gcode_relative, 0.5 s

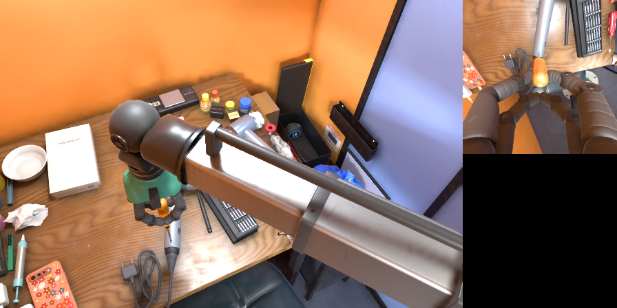R 678 427 562, -2 -2 -100, -20 -98 2, 15, tips 19 -15 145, 18 17 146, -18 5 145, -18 -5 145. Camera 294 474 1236, 54 -27 -80, -43 -90 1

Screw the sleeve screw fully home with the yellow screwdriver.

G91 G1 X7.0 Y-16.4 Z0.0 A0.1 B0.1 C60.9 S0.6
